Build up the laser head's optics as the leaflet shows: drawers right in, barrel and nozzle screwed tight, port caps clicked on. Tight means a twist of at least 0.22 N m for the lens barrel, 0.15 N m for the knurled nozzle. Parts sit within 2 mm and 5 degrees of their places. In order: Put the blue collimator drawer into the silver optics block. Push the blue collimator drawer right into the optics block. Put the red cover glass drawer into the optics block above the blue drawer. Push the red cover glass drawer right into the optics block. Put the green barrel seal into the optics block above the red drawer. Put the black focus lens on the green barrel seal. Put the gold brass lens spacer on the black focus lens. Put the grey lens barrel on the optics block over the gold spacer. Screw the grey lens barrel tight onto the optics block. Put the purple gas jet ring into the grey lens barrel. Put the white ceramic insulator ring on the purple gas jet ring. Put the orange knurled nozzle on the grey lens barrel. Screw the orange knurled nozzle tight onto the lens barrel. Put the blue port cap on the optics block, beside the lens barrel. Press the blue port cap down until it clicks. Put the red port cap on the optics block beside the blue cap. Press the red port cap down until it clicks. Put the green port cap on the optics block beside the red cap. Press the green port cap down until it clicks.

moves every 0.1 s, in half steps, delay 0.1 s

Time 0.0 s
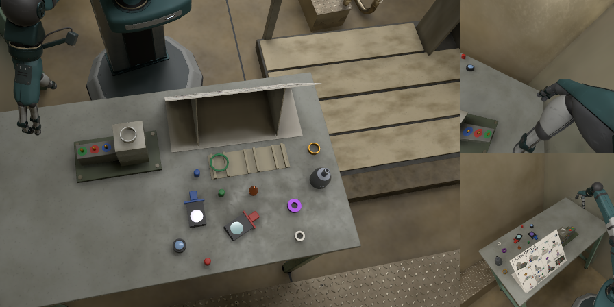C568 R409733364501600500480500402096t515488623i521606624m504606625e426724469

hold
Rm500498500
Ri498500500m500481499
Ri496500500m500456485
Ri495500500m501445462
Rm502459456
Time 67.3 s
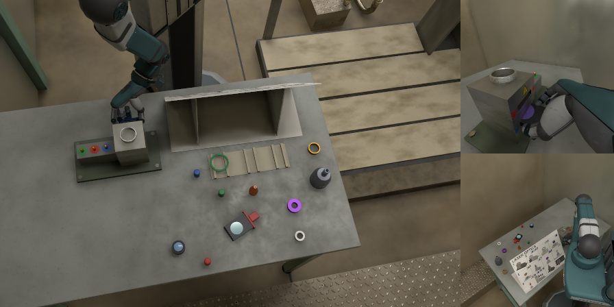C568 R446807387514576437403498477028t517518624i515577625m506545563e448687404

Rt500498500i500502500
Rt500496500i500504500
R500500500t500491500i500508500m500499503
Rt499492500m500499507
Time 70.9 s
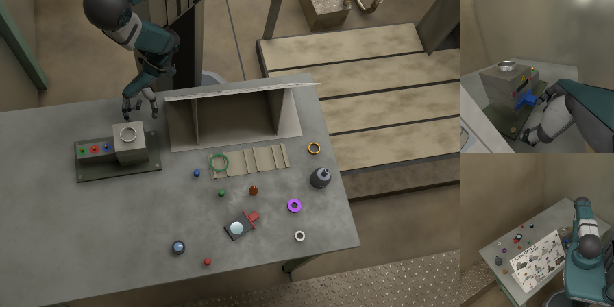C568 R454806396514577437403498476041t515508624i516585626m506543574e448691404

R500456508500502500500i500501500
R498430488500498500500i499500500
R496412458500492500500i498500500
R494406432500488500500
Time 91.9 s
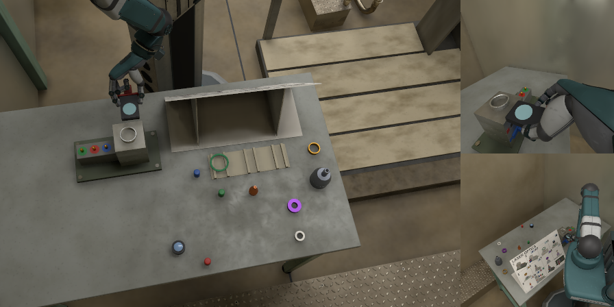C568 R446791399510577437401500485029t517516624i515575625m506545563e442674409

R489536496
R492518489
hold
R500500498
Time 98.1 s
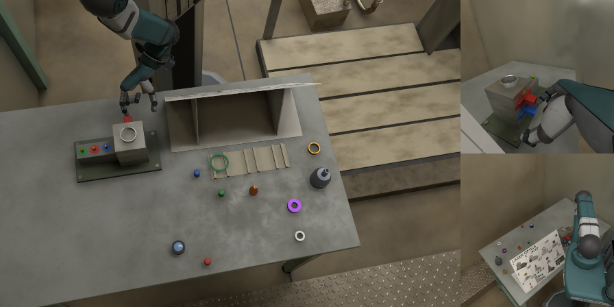C568 R454796395516577438403500475042t515508624i514586625m506543574e449680403

Ri501499500
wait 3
R502498498i502500500
R500492508500502500500
R498482519500506498500
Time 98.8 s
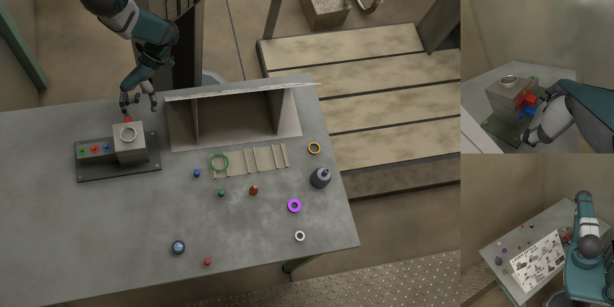C568 R454795396515577438403500476041t515508624i516585625m506543574e448680403

R495458505502508489500
R490434480504510481500i499500500
R489424447505510473500
R492422418507512466500
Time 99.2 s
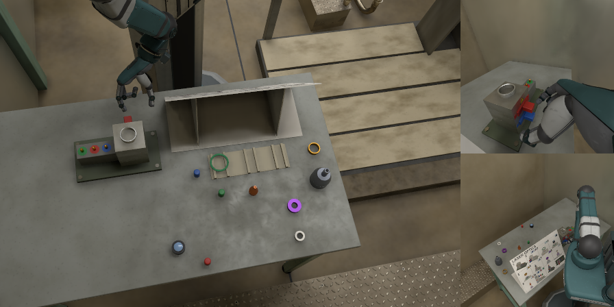C568 R452783392521576438402514483041t515508624i515585625m506543574e451659406

R501426402514514456500
R518432398519520451500
R540444406526526448500
R561458416536532448500
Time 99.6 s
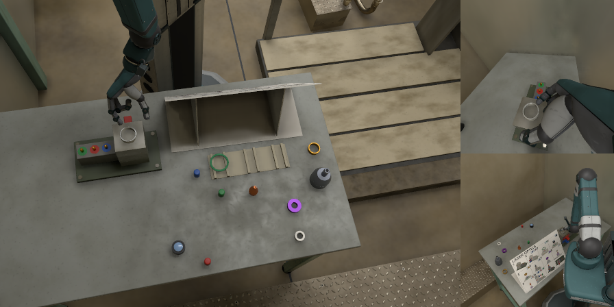C568 R455770373536573442410543498041t515508624i515585625m506543574e468631413

R578472431543536452500
R589484447547538462500
R600500461551540471500
R607514472558542482500
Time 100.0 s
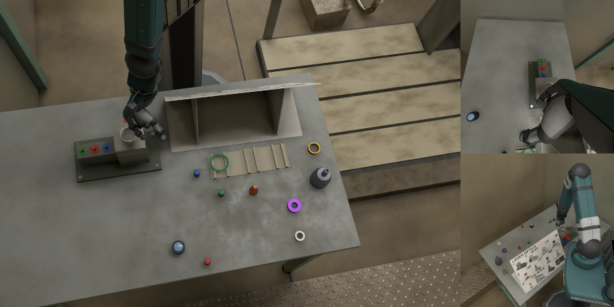C568 R473764359545576454433564539041t515508624i515585625m506543574e482627411

R609530484560542494500
R607546497560540504500
R602568508556536515500
R591586514551532522500
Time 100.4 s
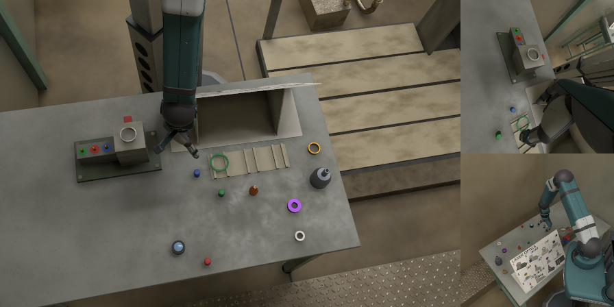C568 R496771357535591477455538581041t515508624i515585625m506543574e498643397

R571594518542524524500
R553592520531516522500
R536582517520510516500
R523570512512506510500
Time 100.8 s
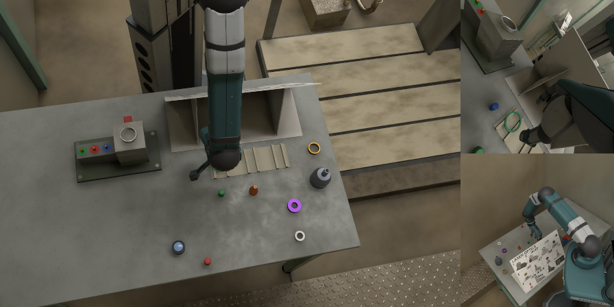C568 R511791362516599500466505594041t515508624i515585625m506543574e510669389

R512552508505502505500
R503534504502500502500
R500518502
hold
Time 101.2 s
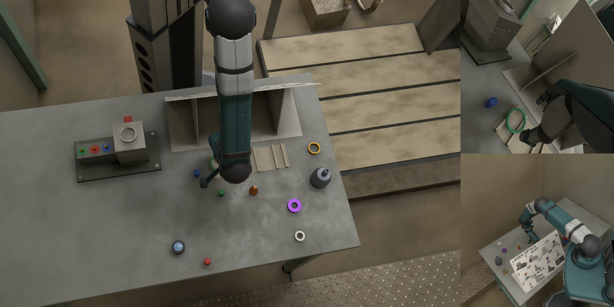C568 R514801364512599505467499595041t515508624i515585625m506543574e512678388

R500502500
hold
hold
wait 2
R498516502t500496500i500505500
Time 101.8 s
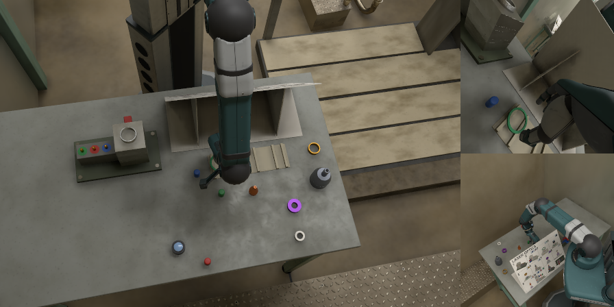C568 R514802364513599504467500594041t515508624i515585625m506543574e512678388

R496536503500502500500
R496550503
R500556502
R503548504
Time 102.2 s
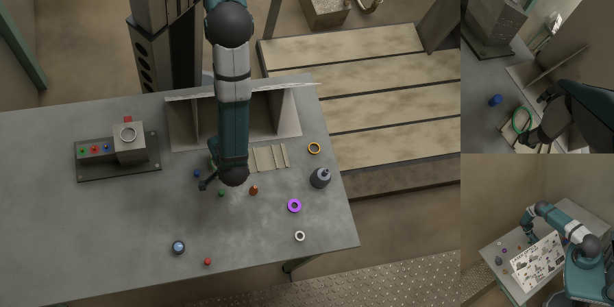C568 R513812364512599505468499595047t515504624i515590625m506543574e511688388

R505532503498498500500
R502516502
R500506500
R500502498500500500500
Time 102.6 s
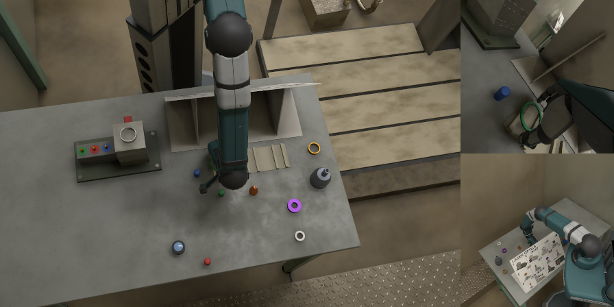C568 R514816365512599504467500594047t515504624i515590625m506543574e512693389

hold
hold
hold
Rt500505500i500494500
hold
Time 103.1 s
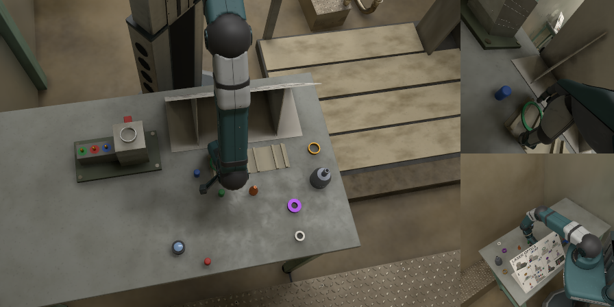C568 R514817364512599504467500594044t515506624i515587625m506543574e512693389

Rt500505500i500495500
Rt501500500i500499500
Rt500504500i500495500
Rt500503500i500498500
Rt500504500i500496500
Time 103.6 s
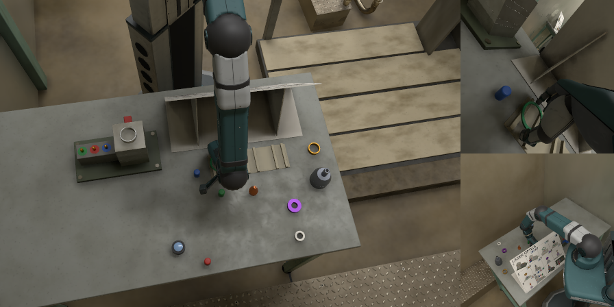C568 R514816364512599504467500594037t515511624i515582625m506543574e512693389

Rt500501500i500501500
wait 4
Rt500505500i500495500
hold
Rt500501500i500499500
Rt500504500i500496500m500500499
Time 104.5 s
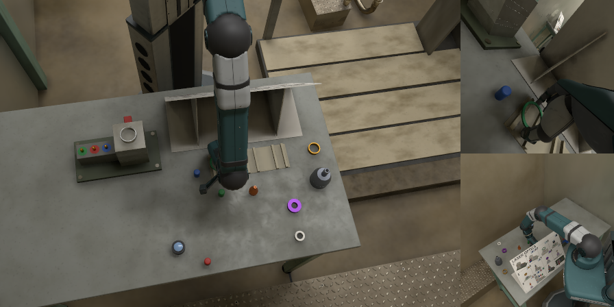C568 R514816364512599504467500594035t515512624i515582625m506543574e512693389

Rt501508499i501492499m500500497
hold
Rt501509499i501492499m500500497
R498488500m500500497
R496472501500498498500t500508500m500500497
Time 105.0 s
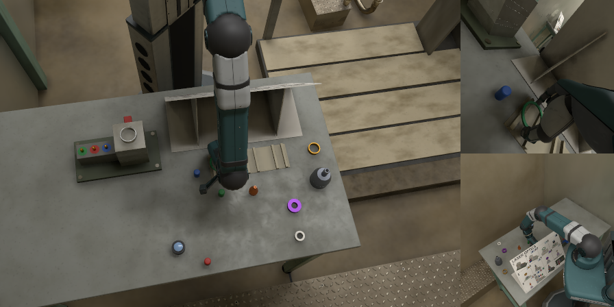C568 R514815364513599504467500594034t515513624i515581625m506543569e512692388

R489450498496494491500m500500497
R481428498491486484500
R465410497485476475500m500500497
R448398496479464466500
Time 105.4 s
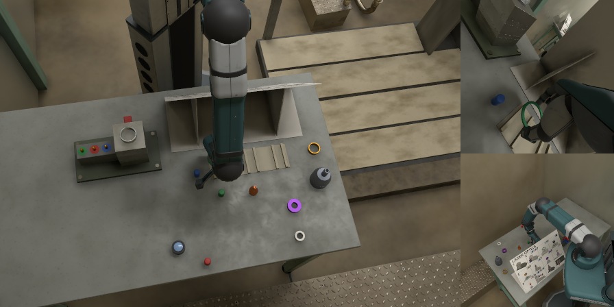C568 R508798363528596498455515588034t515513625i515580625m506543566e507671388

R436400497472454463500m500500497
R432414497466448464500
R434432499463442471500
R436448499463438477500m500501499
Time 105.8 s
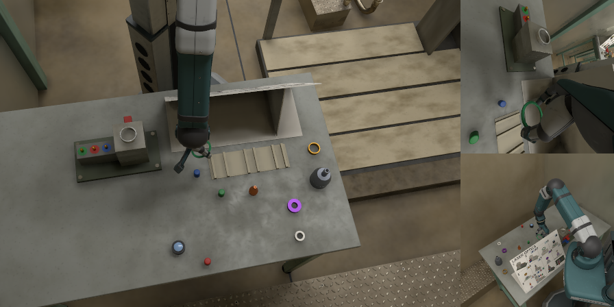C568 R494780363554584491433549556034t515513625i515580625m506543564e493646396

R438462498464436485500
R439474500464436493500
R440480504465434499500
R442484504467432507500
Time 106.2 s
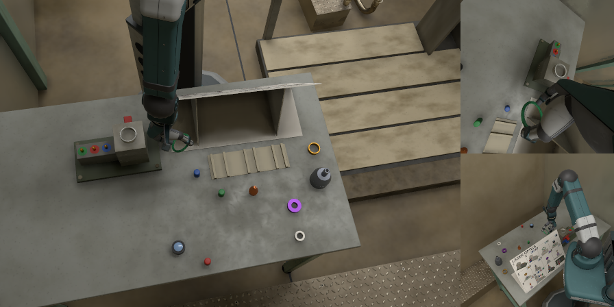C568 R482774363561580497421561510034t515513625i515580625m506544563e482636404

R444490505468432513500
R444492507469434518500
R445494511472434524500
R447496513475434529500
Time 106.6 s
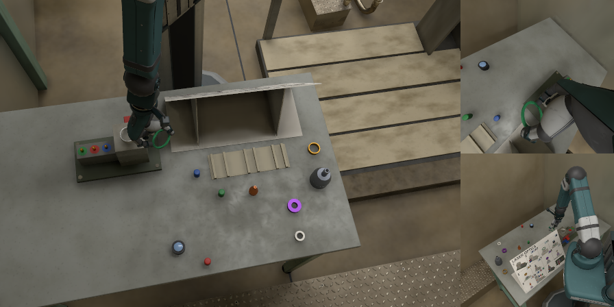C568 R467773365545589508425543450034t515513625i515580625m506544563e475632408

R450498514478436533500
R452498516481438538500
R456500517484442540500
R459504519486446542500
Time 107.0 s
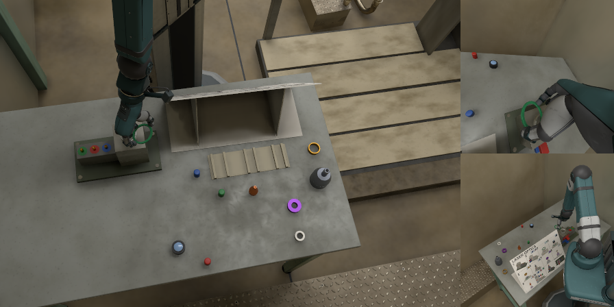C568 R456773368514599508448515416034t515513625i515580625m506544563e471632411

R465512519489454539500
R473518516493464534500
R480524510495474526500
R487528507499484515500
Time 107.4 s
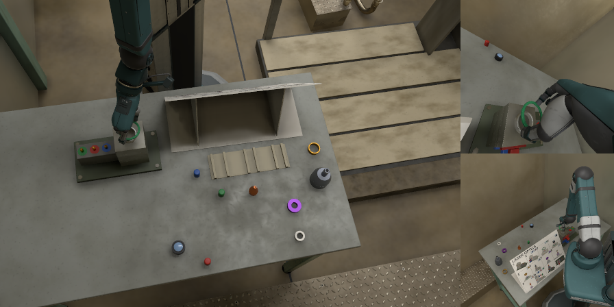C568 R450776371491599504468501405034t515513625i515580625m506544563e467636409

R495522505500494508500
R498512502498498502500
hold
hold
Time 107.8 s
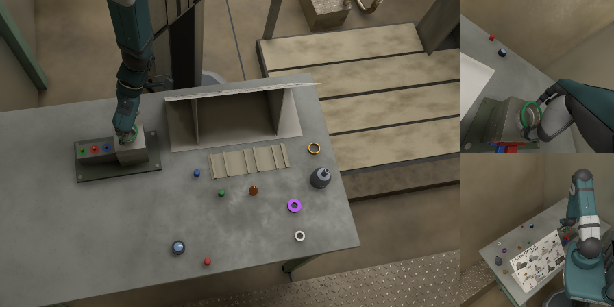C568 R449780372487599504471500404034t515513625i515580625m506544563e465639407

R500500498500500500500
hold
R500500500
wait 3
R500504502
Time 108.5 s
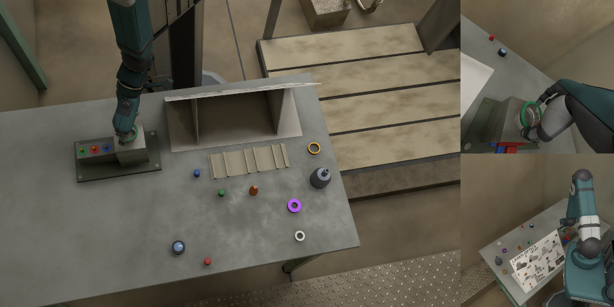C568 R449780372487599504471500404034t515513625i515580625m506544563e465639407

R501508504
R500510502
R500510500
R500512500
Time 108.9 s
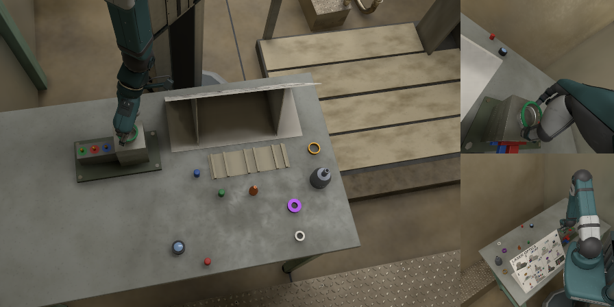C568 R449782372487599504471500404034t515513625i515580625m506544563e465641406

R500512502
R500510502
R500510500
R500512500
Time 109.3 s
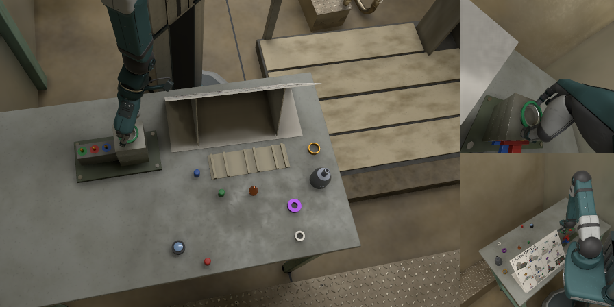C568 R449784372487599504471500404034t515513625i515581625m506544563e464644405

R500510500
R500508500
R500506500
hold
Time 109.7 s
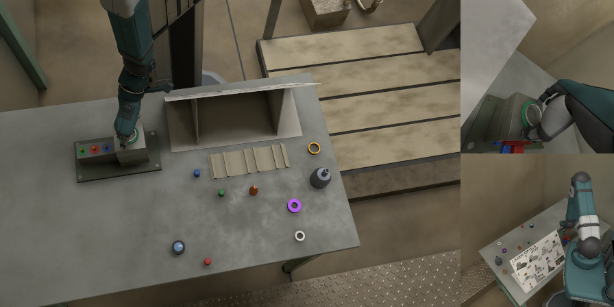C568 R449785372487599504471500404034t515513625i515581625m506544563e464645405

hold
R500500500
hold
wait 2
Rt500507499i501493500m500501500
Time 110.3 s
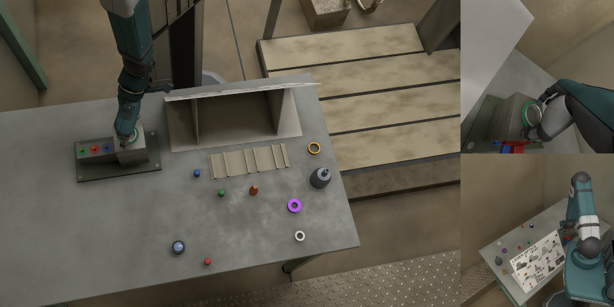C568 R449785372487599504471500404034t515513625i515581625m506544563e464645405

Rt500503500i500498500m500501500
Rt500499500i500501500m500499500
Rt500497500i500503500m500499500
Rt500495500i500504500
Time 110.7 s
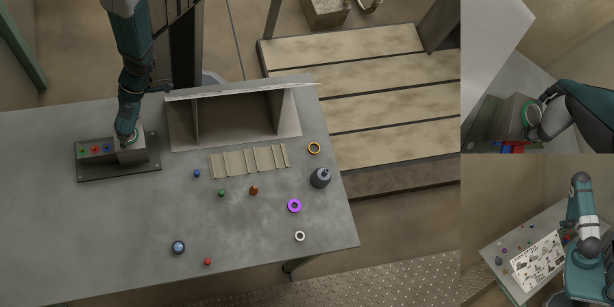C568 R449785372487599504471500404036t515512625i515582625m506544563e464645405

Rt500494500i500505500m500499505
Rt500495500i500503500m500499507
Rt500498500i500501500m500499507
R500498498m500501506
